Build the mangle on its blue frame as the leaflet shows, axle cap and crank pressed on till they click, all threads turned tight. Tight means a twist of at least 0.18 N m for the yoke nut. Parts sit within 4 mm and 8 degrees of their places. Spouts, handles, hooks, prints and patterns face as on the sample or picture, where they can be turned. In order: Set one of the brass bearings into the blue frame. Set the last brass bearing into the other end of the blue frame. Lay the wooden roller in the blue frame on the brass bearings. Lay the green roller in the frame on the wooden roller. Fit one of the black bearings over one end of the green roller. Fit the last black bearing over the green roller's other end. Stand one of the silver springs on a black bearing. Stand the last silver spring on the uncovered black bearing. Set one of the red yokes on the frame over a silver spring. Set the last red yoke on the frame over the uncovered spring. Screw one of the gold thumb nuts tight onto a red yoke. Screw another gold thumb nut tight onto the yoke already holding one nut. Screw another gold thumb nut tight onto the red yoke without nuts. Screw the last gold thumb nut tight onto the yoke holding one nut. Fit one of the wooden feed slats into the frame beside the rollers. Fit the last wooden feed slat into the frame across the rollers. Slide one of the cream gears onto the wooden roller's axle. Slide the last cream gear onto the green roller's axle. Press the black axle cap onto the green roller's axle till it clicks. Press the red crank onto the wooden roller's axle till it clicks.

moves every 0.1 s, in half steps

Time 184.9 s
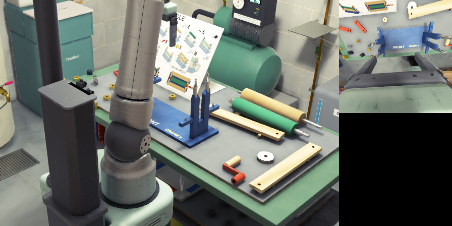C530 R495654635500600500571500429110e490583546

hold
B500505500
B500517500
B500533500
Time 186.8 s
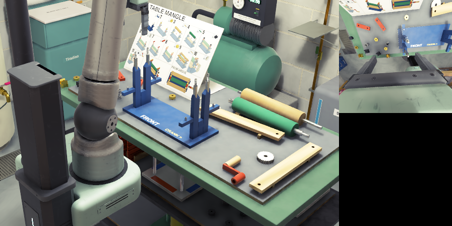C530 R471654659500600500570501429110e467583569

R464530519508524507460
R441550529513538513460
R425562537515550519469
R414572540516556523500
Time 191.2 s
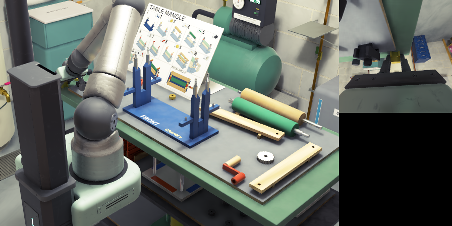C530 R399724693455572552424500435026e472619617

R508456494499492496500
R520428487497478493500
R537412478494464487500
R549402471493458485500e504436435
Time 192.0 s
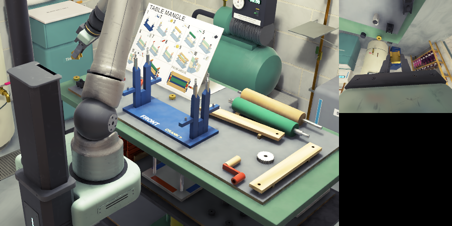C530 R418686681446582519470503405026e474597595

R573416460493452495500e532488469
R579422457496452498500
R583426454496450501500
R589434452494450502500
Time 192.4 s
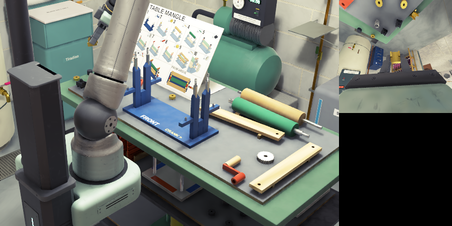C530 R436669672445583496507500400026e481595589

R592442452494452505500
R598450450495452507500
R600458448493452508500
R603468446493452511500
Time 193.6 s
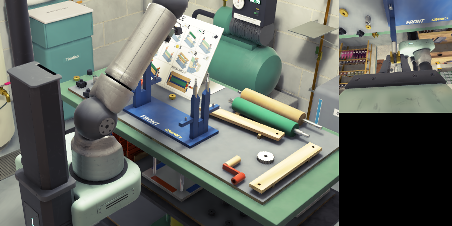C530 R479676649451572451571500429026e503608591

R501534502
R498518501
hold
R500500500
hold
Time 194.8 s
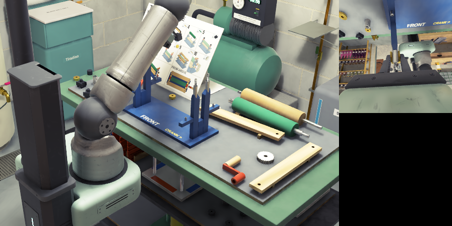C530 R480680650450571450571501430026e505610593

R503510500
R500510500
R499510498
R500512500
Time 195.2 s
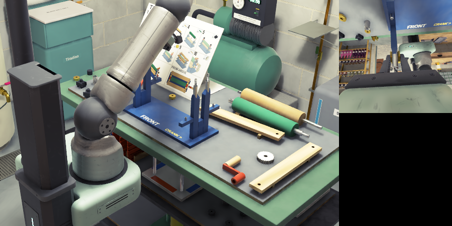C530 R480682649450570450571501430026e505611593

R500512500
R500508500e508508501
R500504500
hold
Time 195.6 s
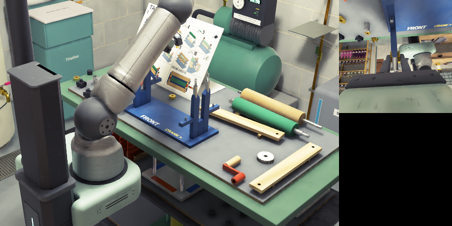C530 R480684650450570450571501429026e507613593

hold
hold
R500514500
R500532500
R500544500
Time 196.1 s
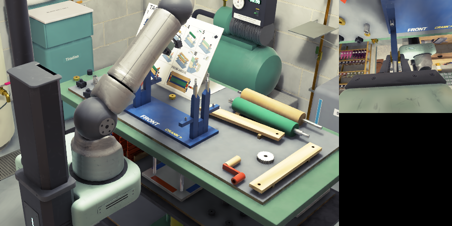C530 R480687650450570450571501429026e507614594

R500550500
R500552500
R500550500
R500542500
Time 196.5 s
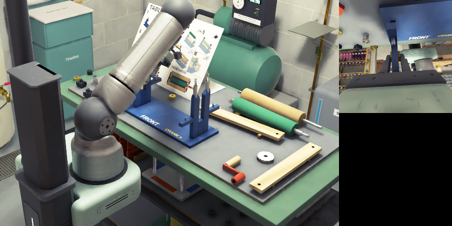C530 R480697650450570450571501430026e509619597

R502532499
R502524499
R500516500
hold
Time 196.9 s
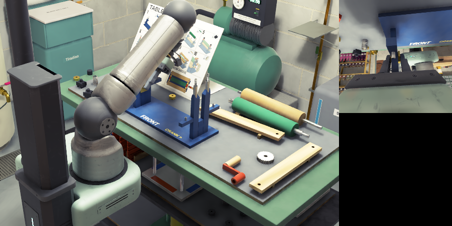C530 R480704649450570450571501429026e510621599

hold
R500500500
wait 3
R500500500500500500511
hold
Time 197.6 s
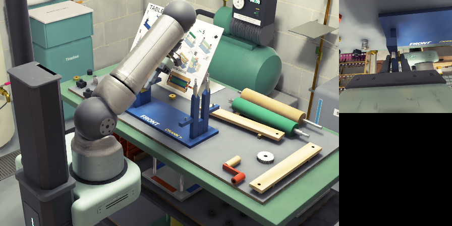C530 R480704649450570450571501429034e510621599

hold
hold
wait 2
R510488510
R519474518
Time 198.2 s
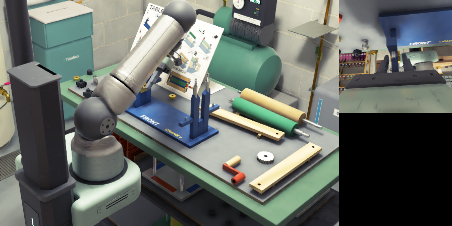C530 R481703650450571450571501429037e510621599

R521458519
R517438517
R509412511
R503390503
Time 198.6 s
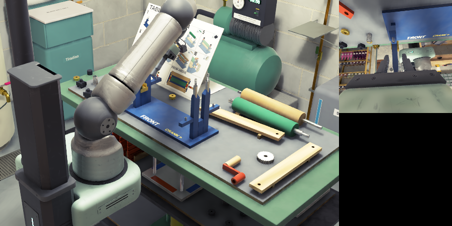C530 R484689654450571450571501429037e507618598

R500382500
R494386502e480470485
R473410517503500495500e473476496
R447442533511500488500e461476506
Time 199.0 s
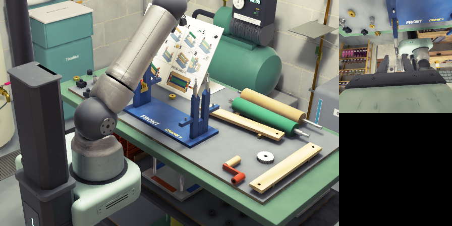C530 R482665656451572451571501429037e502610595

R418480542517498483500e451474509
R402514540521498481500e447472507
R396540524521500478500e449466494
R404560505522500477500
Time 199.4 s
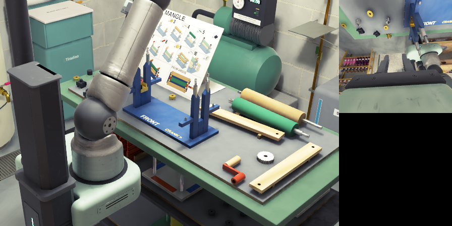C530 R461667663463585462572500430037e491604596

R417576489524500478500
R433588480522500480500
R445596473522498480500
R452600469524498478500
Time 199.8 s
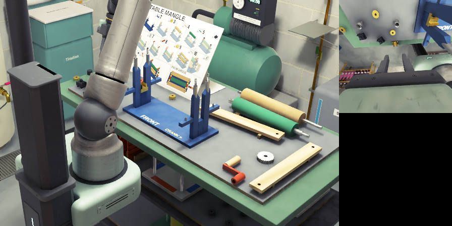C530 R446686659478595477572500431037e481597591

R458602467524500478500
R465600466522500480500e464490500
R472592471521498481500e466498509
R478576476517498483500
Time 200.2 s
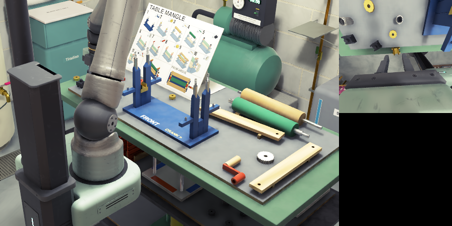C530 R438708652494600494573500432037e473594591

R485554481511500488500
R491534489508500494500
R496516495
R499504498
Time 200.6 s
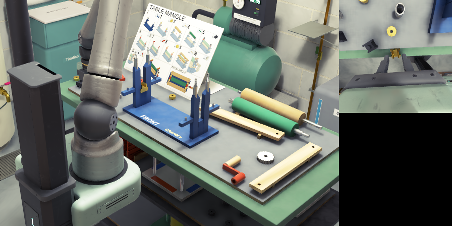C530 R435717649500600500573500432037e468594593

R500500500
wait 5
R500514500499496498500
R501528502499492498500
R501530502500492500500
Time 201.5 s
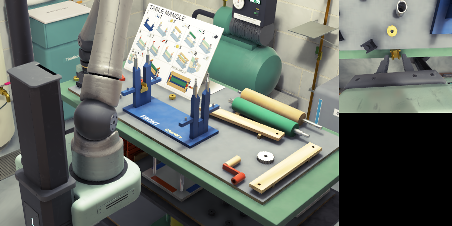C530 R435720649500600499575499434037e468596595

R502522499502494499500
R500512500
R500504500
hold
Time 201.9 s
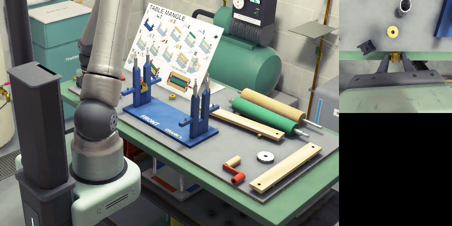C530 R436723649501600500577500436037e468597597

hold
R500500500498500501463
hold
hold
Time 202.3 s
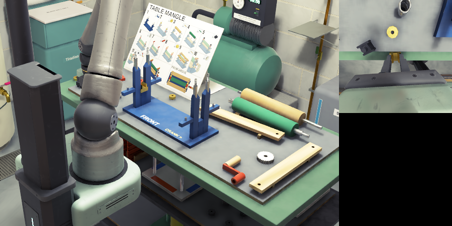C530 R436723649500600499577500436022e468598597

hold
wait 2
R510484500
R524470498
R550472498
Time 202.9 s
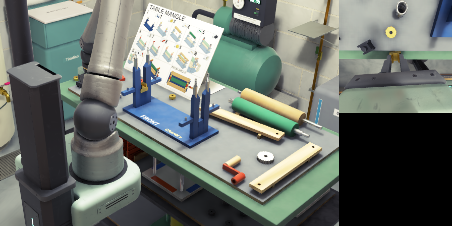C530 R437720648499600499577500436022e470596595

R574484502503500497500
R562494497
R540500496
R520508499
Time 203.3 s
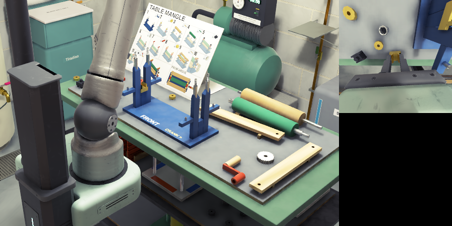C530 R449718648500600500577500436022e475594590

R506514501
R500510500
hold
hold
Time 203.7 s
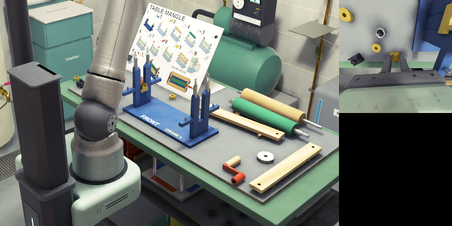C530 R451720648500600500577500436022e475595591

R500500500
R500500500500500500511
R500500500
hold
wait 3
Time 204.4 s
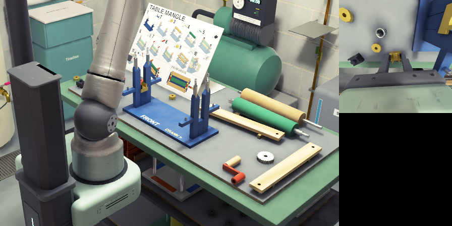C530 R451720648500600500577500436033e475595591

R500482500500500500511
R500464500499494498500
R500458500491474492500
R500464500482452484500e499506508
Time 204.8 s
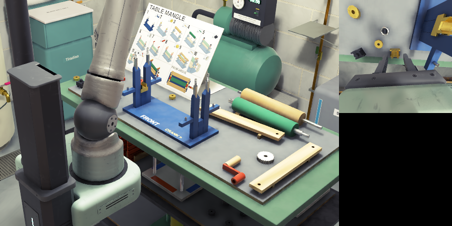C530 R451713648505600496585494448044e474593589

R500470500475440482500
R498474501471434483500
R495478504466434483500
R494484505463436486500
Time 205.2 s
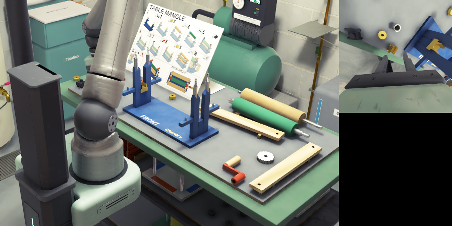C530 R451707648524595480597475498044e473597595

R494498505460436491500
R494510505457438494500
R495518504455440495500
R497520503453444496500
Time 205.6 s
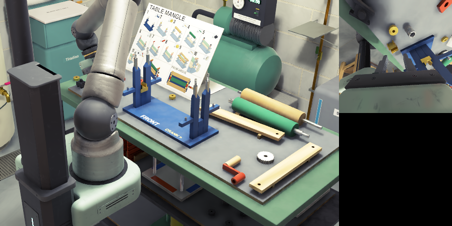C530 R449709649542584465584480551044e471608608

R500520500455450498500e490560554
R500518500459458500500
R500512500468470502500
R500508500478480502500
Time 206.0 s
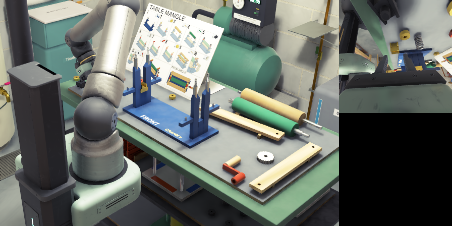C530 R449713650553573456566498575044e468619618

hold
hold
R500500500500500500500
hold
hold
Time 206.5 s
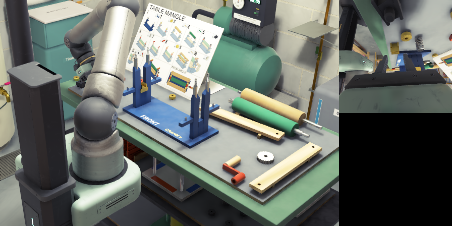C530 R449713650554572456564500577044e468621619

hold
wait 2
R503510497
R506522495500502500500
R508532494
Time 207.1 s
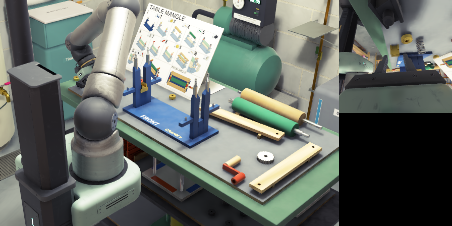C530 R450716649553572455564500577044e468622620

R508534494500502500500
R505526493
R505516496
R503508497
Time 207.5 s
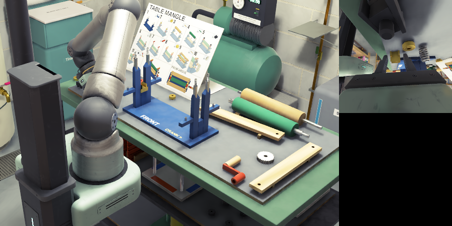C530 R451721648553572455565500576044e469624621

hold
hold
R500500500500502500460
R500500500500502500460
R500500500500500500465
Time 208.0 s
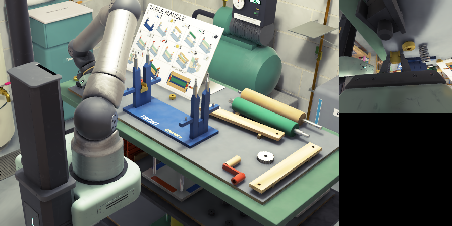C530 R451721648553572454565500576026e469624621

hold
hold
hold
R497478497501502502500
R495454491504508502500
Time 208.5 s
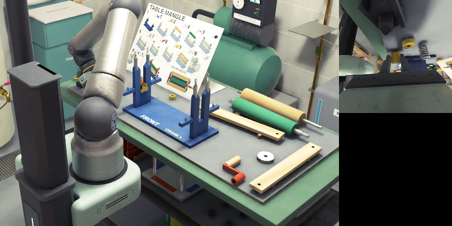C530 R451718647552573454566500575026e469623620

R490426472508520504500e516446459
R485408456511532504500e522428438
R493398447512540506500
R502396445512542506500
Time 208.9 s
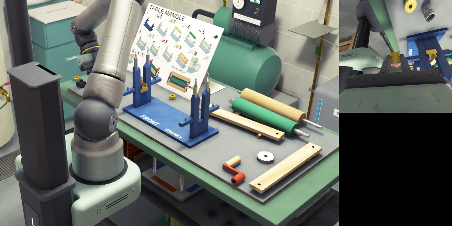C530 R449698638537579450583497556026e473608607

R518398442509542505500
R532404441507542505500
R549412443504544505500
R562418446504544505500
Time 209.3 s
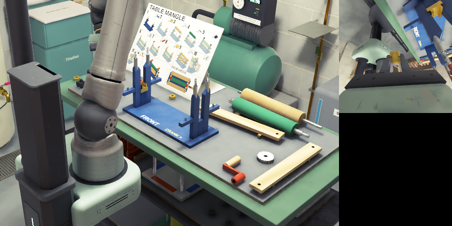C530 R458678625517583446596498527026e476591583

R571426448504542505500
R581436451501542504500
R589446454498542504500
R594454458497542503500
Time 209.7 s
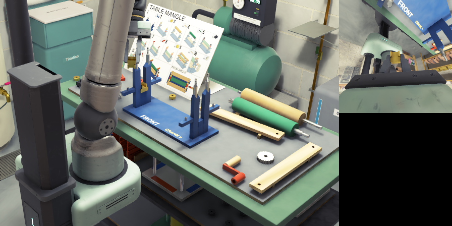C530 R474666616498584445600501498026e473582564

R598462460495542504500
R602470464494542505500
R606476466493542503500
R607482468491542502500e557512498
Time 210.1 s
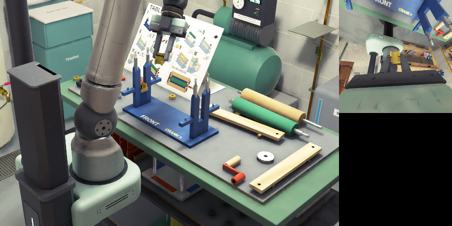C530 R499658607475581446592503462026e478582560

R607490471490540503500
R608498472488540504500
R604512476487538506500
R592526480487534506500
